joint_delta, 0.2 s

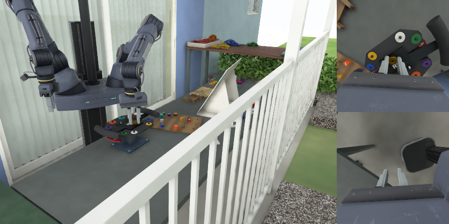R joints -13 12 -22 130 -25 39 118, 321 -262 159, 0 0 -100, -96 28 0, 27. L joints -7 58 19 74 -41 63 31, 554 42 123, 0 0 -100, -19 -98 0, 23. Torso joints 535. Base. Camera 1523 -305 597, -81 43 -39, 47 88 0

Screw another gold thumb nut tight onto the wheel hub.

R501501500501500498500500 L533513558499454521228477 B500500500
